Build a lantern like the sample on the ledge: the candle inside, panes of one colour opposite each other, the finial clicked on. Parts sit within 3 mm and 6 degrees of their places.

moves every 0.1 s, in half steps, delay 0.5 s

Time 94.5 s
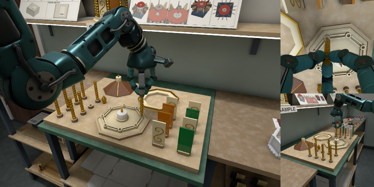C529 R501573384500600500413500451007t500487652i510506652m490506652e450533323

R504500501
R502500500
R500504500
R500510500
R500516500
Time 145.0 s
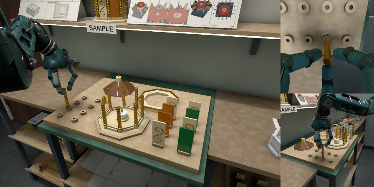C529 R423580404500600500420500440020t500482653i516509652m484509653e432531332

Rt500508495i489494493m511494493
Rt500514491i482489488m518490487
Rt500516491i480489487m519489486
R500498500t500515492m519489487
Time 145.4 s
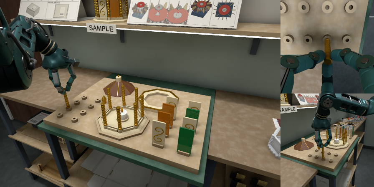C529 R423580404500600500420500440010t500488653i513507653m489507653e432531332

R500488500t500514492
R502476500m518490488
R502466498
R507466497
R522470490
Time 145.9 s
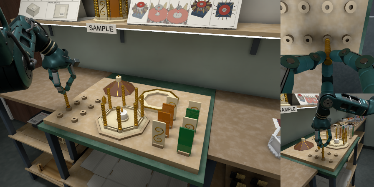C529 R423580404500600500420500440007t500489652i512507652m490506652e432531332

R542478481
R563484469
R580488461
R589492457
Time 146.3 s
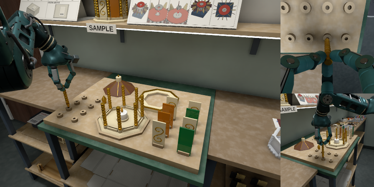C529 R424576404500600500420500440007t500489652i512507652m490505652e432531332

R591494457
R589496457
R587498459
R574504462
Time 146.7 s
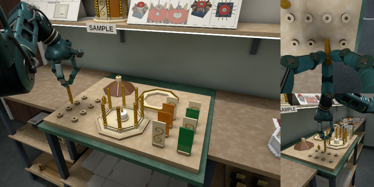C529 R432571400500600500420500440007t500489652i512507652m490505652e435532328

R558510472
R535520484
R516524493
R505518497
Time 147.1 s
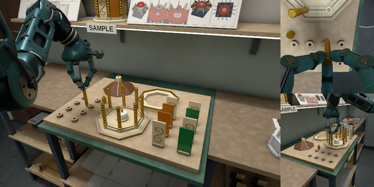C529 R450569391499600500420500440007t500489652i512507652m491505652e440534318

hold
R500500502
hold
hold
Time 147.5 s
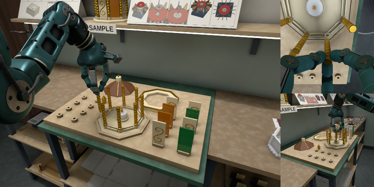C529 R463571385499600500420500440007t500489652i512507652m491505652e441535312

R500500500498500500500
R500502500
R500506500498500500500
R500512500
R500518500i480488486m518491488
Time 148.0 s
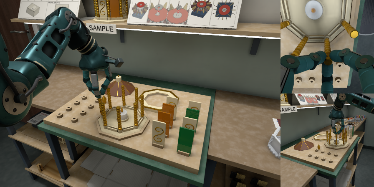C529 R463574384500600500420500440007t500489652i512507652m491505652e441535311

R500518498m518491488
R500512498m519491488
R500504500t500513493m519491488
Rm519491488
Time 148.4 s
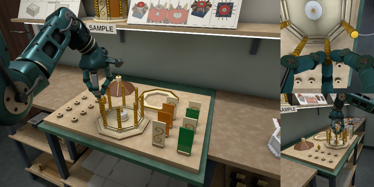C529 R463574384500600499420499440007t500489652i512507652m491505652e441535311

Rm519491488
Rt500510495i485491491m514493492
Rt500504498i495497497m505498497
R500500500t500499500i501500500m499500500
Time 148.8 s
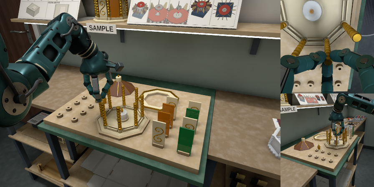C529 R463577384500600499420499440007t500489651i511507652m490506652e441535311

Rt500499500
Rt500498500i501501500m499501500
Rt500498500i502501500m498501500
Rt500497500
R500496500t500498500
R500484500t500496500i502501500m496502500
R502470500t500496500
R511466494499504504500i502501500
R525468484499510508500m498501500
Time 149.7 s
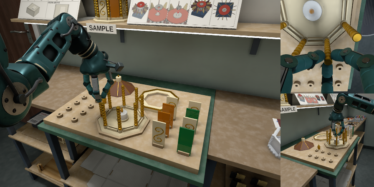C529 R463577384500600499420499440012t500486652i514508652m488507652e441535311

R550478468500516512500
R573486456500522514500
R589494445499524516500
R594496442501526516500
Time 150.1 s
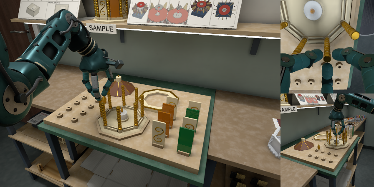C529 R463574384500600499420499440019t500482652i516509652m485509652e441535311

R596502442501526516500
R596506442501526516500
R598510442503526515500
R594516442503526515500
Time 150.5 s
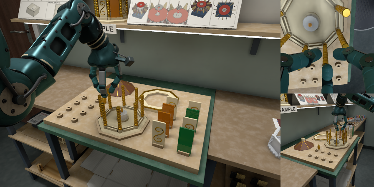C529 R472569378492600499414493449022t500481652i517510652m483510652e442535312

R589522445503524515500
R580526451504520513500
R557530465504516509500
R532534481503512507500
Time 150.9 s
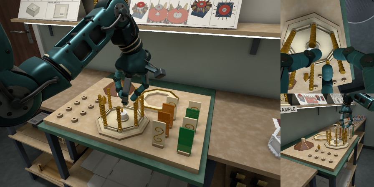C529 R492569366479598503408482466022t500481652i517510652m483510652e445534314

R511538494
R502536498
R498524500
hold
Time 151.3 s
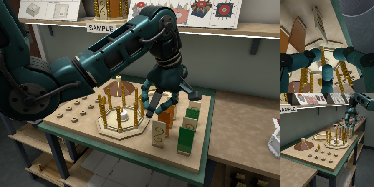C529 R510574355469594511406472481022t500481652i517510652m483510652e455533316

hold
R500500500500502500500
hold
hold
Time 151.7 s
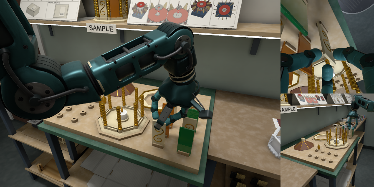C529 R514581353466593514406469485022t500481652i517510652m483510652e457533316

Rt500502500i498499500m501499500
Rt500504500i496498500m503498500
hold
Rt500504500i496498500m503498500
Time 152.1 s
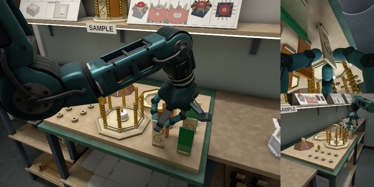C529 R514582353467593514406469485022t500481652i517510652m483510652e457533316

Rt500504500i496498500m503498500
Rt500504500i496498500m503498500
Rt500504500i496498500m504498500
Rt500504500i498499500m504498500
Rt500499500i500500499m504498500
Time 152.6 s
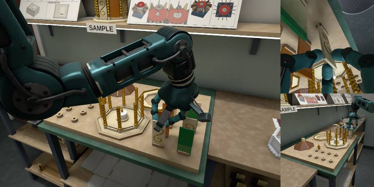C529 R514582353467593514406469486016t500484652i514508652m485508652e457533316

Ri500500499m504497500
Rm505497500
Rt500501500i498499499m502499499
Rt500505498i494496497m505497496
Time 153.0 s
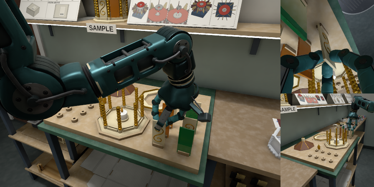C529 R514582353467593514406469486009t500488652i511506653m488507652e457533316

Rt500507497i490494495m508496494
hold
hold
R500498500
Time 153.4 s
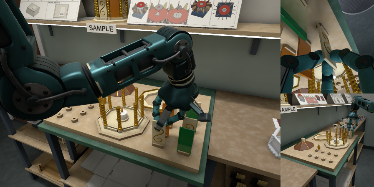C529 R514582353467593514406469486007t500487652i512507653m492505653e457533316

R500486500
R500472500
R495464503500504500500
R488464508498510502500
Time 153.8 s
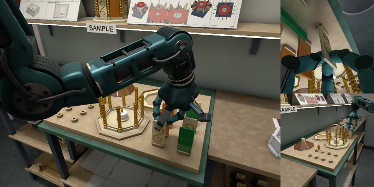C529 R514582353467593514406469486003t500491651i511506652m493504651e457533316

R466468518495520503500
R446472531495528503500
R430480540497534504500
R423484545497536506500
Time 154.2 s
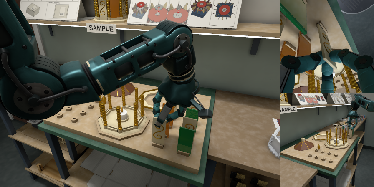C529 R514578353467593514406469486003t500491651i511506652m493504651e457533316

R424488549497538506500
R428488552497538504500
R429492554497538504500
R429496554499538504500
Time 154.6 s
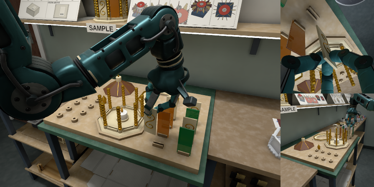C529 R506572358468593517405468502003t500491651i511506652m493504651e454533316

R428508552499538504500
R429520546500536502500
R442528530498530500500
R459530515498522500500
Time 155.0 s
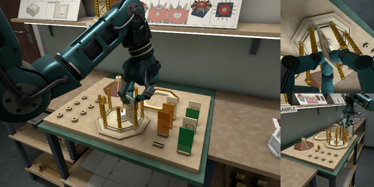C529 R490569368472593523410466528003t500491651i511506652m493504651e448534316

R481520505500512500500
hold
R500500500
R500500500
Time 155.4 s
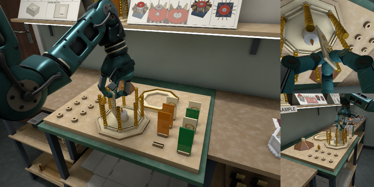C529 R476572379478593529421466551003t500491651i511506652m493504651e445534316

R498500500
R489500496496500499500
R477500492494502497500
R475502491
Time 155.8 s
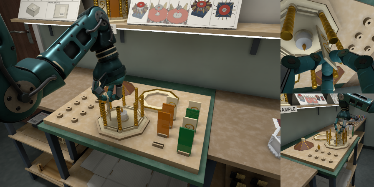C529 R472575380481593530425466557003t500491651i511506652m493504651e443534315

R479504490498502500500
R489504494
R496502499
hold
hold
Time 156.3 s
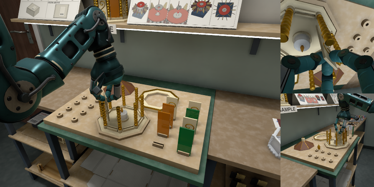C529 R470575379482594529425468558003t500491651i511506652m493504651e443535314

R500506500
R500512500
R500516500
R500514498
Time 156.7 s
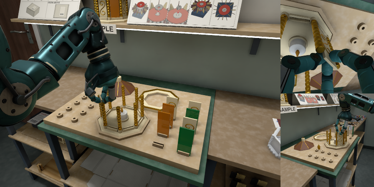C529 R467576378482594528425469559003t500491651i511506652m493504651e442535313

R500508498
hold
hold
hold
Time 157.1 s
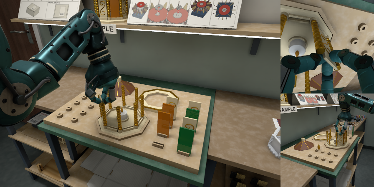C529 R467577378482594528425469559003t500491651i511506652m493504651e442535312

Rt500501499i495497497m503498498
Rt500496500i500500499m497502500
Rt500493501i503502500m493504501
Rt500493501i503502500m492505501
Rt500495501i503502500
hold
Rt500500501i501500500m499500500
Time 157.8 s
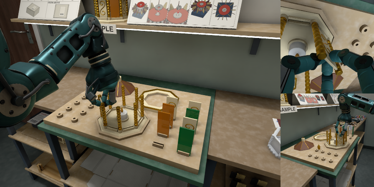C529 R467579378482594528425469559003t500491651i511506652m493504651e442535312

Rt500501500
hold
hold
R500486500502500498500
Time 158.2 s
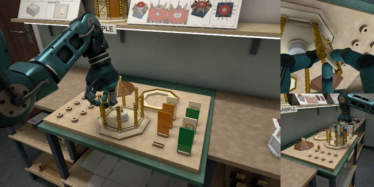C529 R467579378482594528425469559016t500483652i514508652m486508652e442535312

R500470500
R502464500505502497500
R510466502507502497500
R528474501507504495500
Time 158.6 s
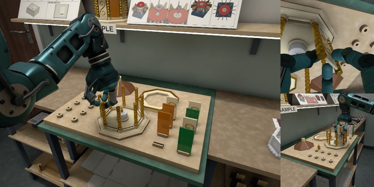C529 R467579378482594528425469559018t500484652i515509652m485509652e442535312

R550482503505506493500t500499500
R574490507501508492500
R591492512496510491500t500498500i501501500m499500500
R603492514487512492500
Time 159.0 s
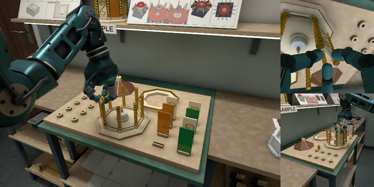C529 R468573378484594531425468559017t500484652i515509652m485509652e442535312

R603492514483512495500m499501500
R603494514478512496500
R603498514476512496500
R603504516476512496500
